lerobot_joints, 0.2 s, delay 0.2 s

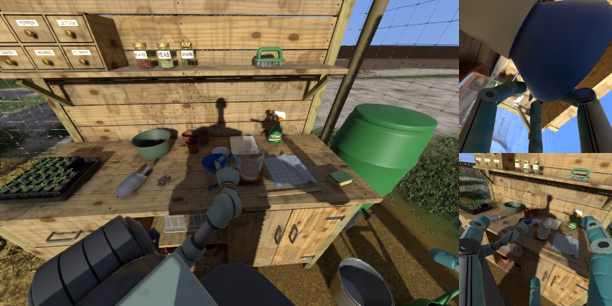R joints 60 32 0 144 -113 100 -72, 343 -85 402, 31 93 -21, 84 -38 -40, 142, tips 0 -82 147, 71 41 147, -71 41 147. L joints 1 15 -1 129 113 73 89, 492 416 133, 76 65 1, -58 68 44, 32, tips 0 24 147, 21 -12 147, -21 -12 147. Torso joints 407. Camera 91 58 558, 61 54 -58, 66 -75 0
{"right_j1.pos": 60.0, "right_j2.pos": 32.5, "right_j3.pos": 0.4, "right_j4.pos": 143.7, "right_j5.pos": -113.1, "right_j6.pos": 99.7, "right_j7.pos": -71.8, "right_grip.pos": 100, "right_thumb_x.pos": 0.0, "right_thumb_y.pos": -81.8, "right_thumb_z.pos": 146.7, "right_index_x.pos": 70.7, "right_index_y.pos": 40.8, "right_index_z.pos": 146.7, "right_middle_x.pos": -70.7, "right_middle_y.pos": 40.8, "right_middle_z.pos": 146.7, "left_j1.pos": 1.5, "left_j2.pos": 14.6, "left_j3.pos": -1.3, "left_j4.pos": 129.4, "left_j5.pos": 113.0, "left_j6.pos": 72.7, "left_j7.pos": 88.6, "left_grip.pos": 22, "left_thumb_x.pos": 0.0, "left_thumb_y.pos": 24.1, "left_thumb_z.pos": 146.8, "left_index_x.pos": 20.7, "left_index_y.pos": -12.1, "left_index_z.pos": 146.7, "left_middle_x.pos": -20.7, "left_middle_y.pos": -11.5, "left_middle_z.pos": 146.7, "t1.pos": 406.6}

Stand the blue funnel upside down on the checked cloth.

{"right_j1.pos": 60.0, "right_j2.pos": 32.5, "right_j3.pos": 0.4, "right_j4.pos": 143.7, "right_j5.pos": -113.1, "right_j6.pos": 99.7, "right_j7.pos": -71.9, "right_grip.pos": 100, "right_thumb_x.pos": 0.0, "right_thumb_y.pos": -81.8, "right_thumb_z.pos": 146.7, "right_index_x.pos": 70.7, "right_index_y.pos": 40.8, "right_index_z.pos": 146.8, "right_middle_x.pos": -70.7, "right_middle_y.pos": 40.8, "right_middle_z.pos": 146.8, "left_j1.pos": 1.8, "left_j2.pos": 14.8, "left_j3.pos": -1.3, "left_j4.pos": 128.9, "left_j5.pos": 113.2, "left_j6.pos": 72.7, "left_j7.pos": 88.7, "left_grip.pos": 21, "left_thumb_x.pos": 0.0, "left_thumb_y.pos": 21.6, "left_thumb_z.pos": 146.8, "left_index_x.pos": 18.7, "left_index_y.pos": -10.6, "left_index_z.pos": 146.7, "left_middle_x.pos": -18.3, "left_middle_y.pos": -10.6, "left_middle_z.pos": 146.8, "t1.pos": 406.7}
